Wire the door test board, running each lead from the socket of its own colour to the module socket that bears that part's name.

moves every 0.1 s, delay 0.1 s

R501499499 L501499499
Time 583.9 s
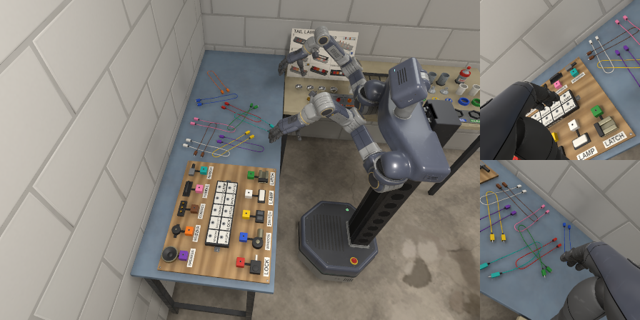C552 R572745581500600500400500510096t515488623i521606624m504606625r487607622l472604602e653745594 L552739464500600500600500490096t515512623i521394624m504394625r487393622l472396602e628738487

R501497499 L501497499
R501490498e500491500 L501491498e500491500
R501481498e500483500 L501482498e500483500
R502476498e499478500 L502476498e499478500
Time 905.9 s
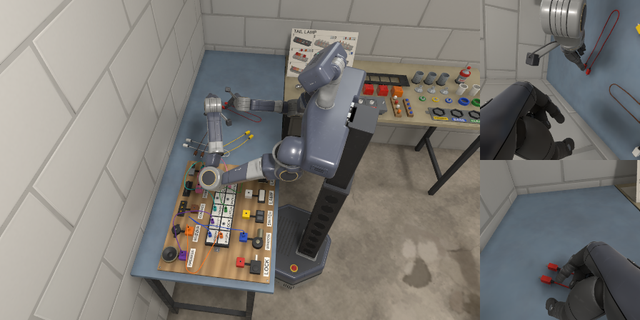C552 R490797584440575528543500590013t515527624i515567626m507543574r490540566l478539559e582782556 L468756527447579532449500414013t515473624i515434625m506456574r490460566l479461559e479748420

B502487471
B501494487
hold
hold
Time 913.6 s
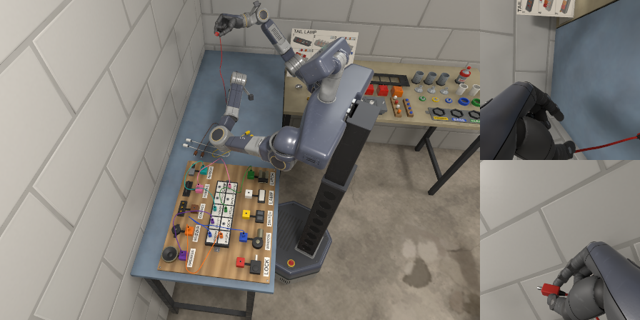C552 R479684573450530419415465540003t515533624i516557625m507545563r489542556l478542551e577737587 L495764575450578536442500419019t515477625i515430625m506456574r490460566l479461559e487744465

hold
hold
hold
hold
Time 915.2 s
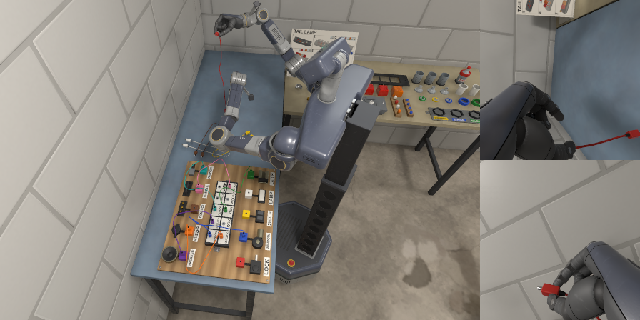C552 R479684573450530419415465540003t515533624i516557625m507545563r489542556l478542551e577737587 L495764575450578536442500419019t515477625i515430625m506456574r490460566l479461559e487744465

hold
hold
hold
hold
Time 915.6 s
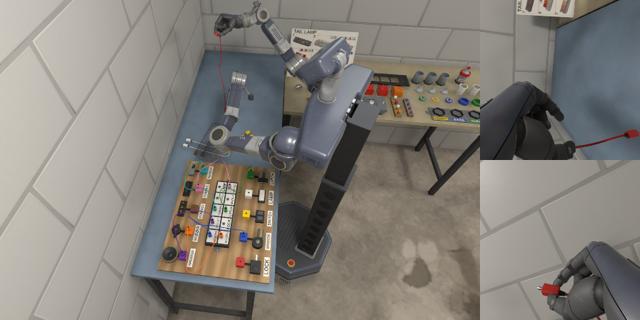C552 R479684573450530419415465540003t515533624i516557625m507545563r489542556l478542551e577737587 L495764575450578536442500419019t515477625i515430625m506456574r490460566l479461559e487744465

Rt503513496i502488496r500501500
hold
hold
hold
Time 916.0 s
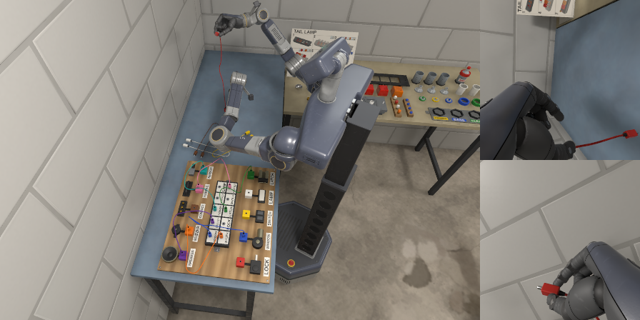C552 R479684573450530419415465540003t516533624i516557626m507545563r490543556l478542551e577737587 L495764575450578536442500419019t515477625i515430625m506456574r490460566l479461559e487744465

hold
hold
hold
hold
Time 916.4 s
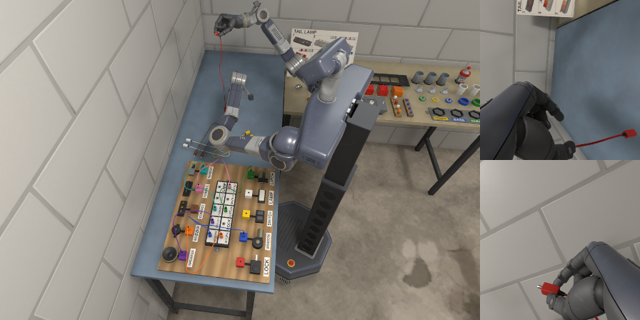C552 R479684573450530419415465540003t517533624i516557626m507545563r490543556l478542551e577737587 L495764575450578536442500419019t515477625i515430625m506456574r490460566l479461559e487744465

hold
L500508496502501501500
L498519495503503503500
R500499497t500513496i502487495 L496534493504505505500
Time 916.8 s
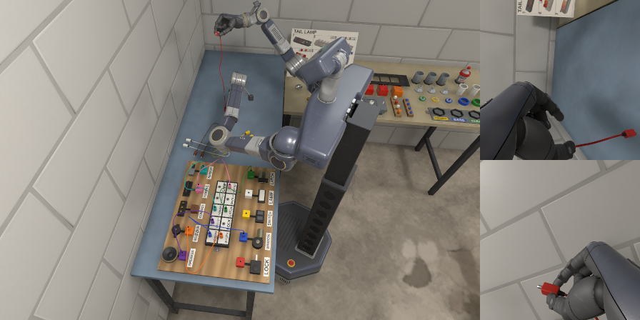C552 R480684574450530419415465540003t517533624i516557626m507545563r490543556l478542551e577737587 L495765575449578537441500419019t515477625i515430625m506456574r490460566l479461559e486745464

L495547491505507506500
L493553493506509506500
L492553497505510505500e505523482
L490550503503510504500e504511493
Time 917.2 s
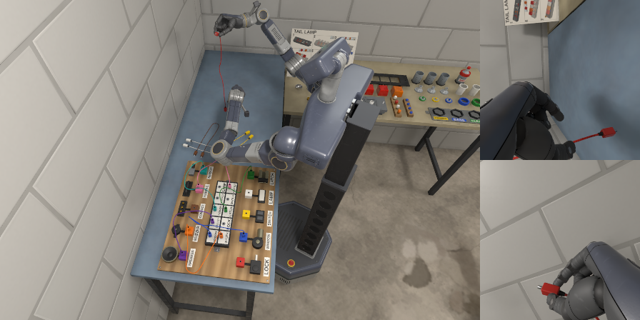C552 R479684573450530419415465540003t516533624i516557625m507545563r490543556l478542551e577737587 L492784573448570548433501426019t515477625i515430625m506456574r490460566l479461559e488758455

L489542508502509502500
L489530511501507501500
L488519513501504500500
L489509513501502500500
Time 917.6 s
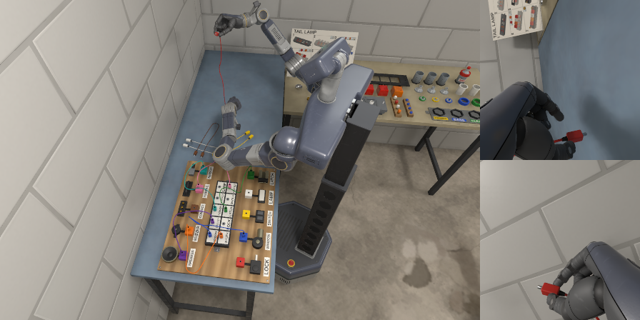C552 R479684573450530419415465540003t516533624i516557625m507545563r490543556l478542551e577737587 L488803577452567556424500435019t515477625i515430625m506456574r490460566l479461559e490762455

L491505511
L493502508
L496501505
L498500502
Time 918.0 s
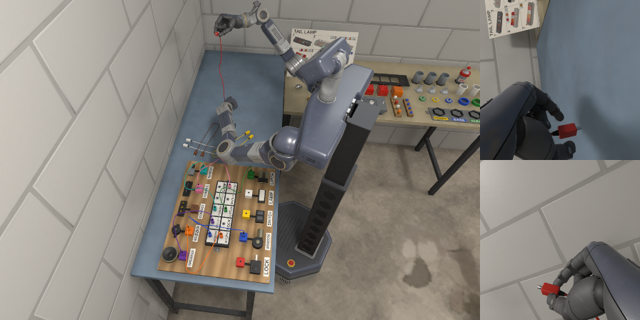C552 R479684573450530419415465540003t516533624i516557625m507545563r490543556l478542551e577737587 L483807583453567558423501436019t515477625i515430625m506456574r490460566l479461559e494762462

L500499499
hold
hold
hold
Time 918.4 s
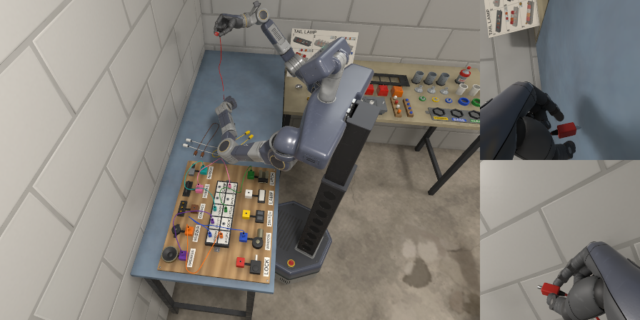C552 R479684573450530419415465540003t516533624i516557625m507545563r490543556l478542551e577737587 L482807584453567558423501436019t515477625i515430625m506456574r490460566l479461559e494761463

hold
L501497498499495500500
L501496498499492500500
L501496498500494500500
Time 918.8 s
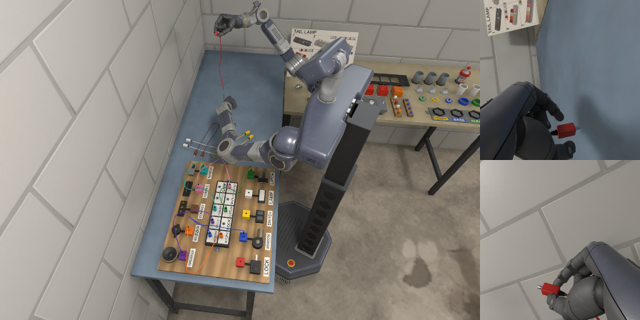C552 R479684573450530419415465540003t516533624i516557625m507545563r490543556l478542551e577737587 L482807583451567556425500434019t515477625i515430625m506456574r490460566l479461559e494761463

hold
hold
hold
hold
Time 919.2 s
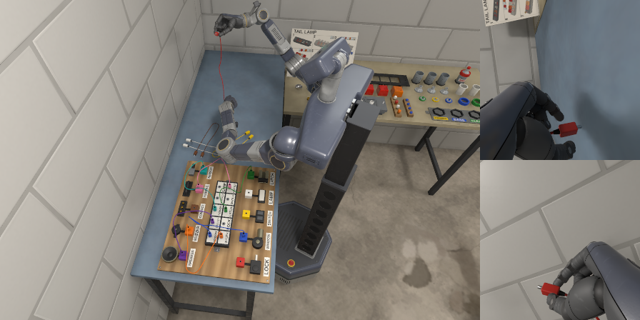C552 R479684573450530419415465540003t516533624i516557625m507545563r490543556l478542551e577737587 L482806583448567553428500430019t515477625i515430625m506456574r490460566l479461559e493760463

hold
L502498499
hold
hold
hold
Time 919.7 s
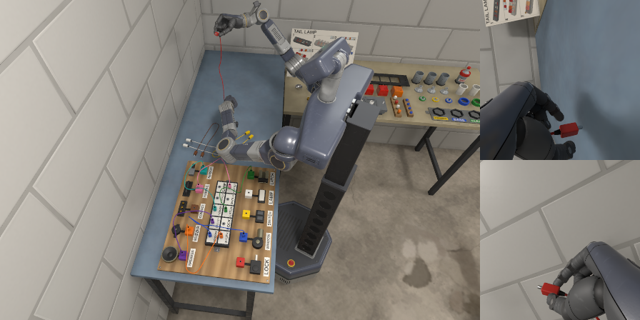C552 R479684573450530419415465540003t516533624i516557625m507545563r490543556l478542551e577737587 L483806584448567553428500430019t515477625i515430625m506456574r490460566l479461559e493760463

Lt500494500i500505500
Rt499513496
Lt500494500i500505500
Lt500495500i500505500
Lt500495500i500505500
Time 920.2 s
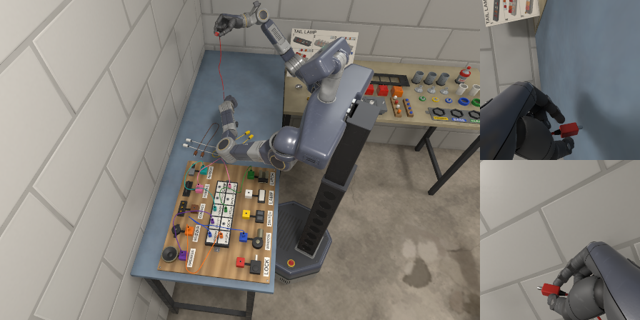C552 R479684573450530419415465540002t515533624i516557625m507545563r490543556l478542551e577737587 L482806584448567553428500430010t515471625i516435626m506456574r490460566l479461559e493760463

Lt500496500i500505500
Lt500495500i500506500
Lt500495500i501506500
Rt502513496 Lt500499499i500502499
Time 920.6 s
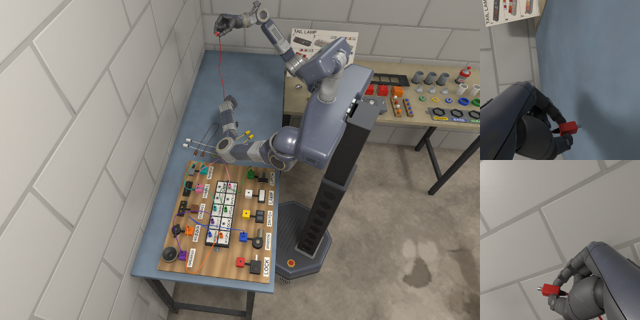C552 R479684573450530419415465540002t514534624i516557625m507545563r490543556l478542551e577737587 L482806583448567553428500430003t515467625i516440626m506456574r490460566l479461559e493760463

Lt500494498i501506498m500500499r500500499l500500499
Lt501489496i502511496m500500497r500500497l500500497
Lt501485495i502513495
Lm500500497r500500497l501500497
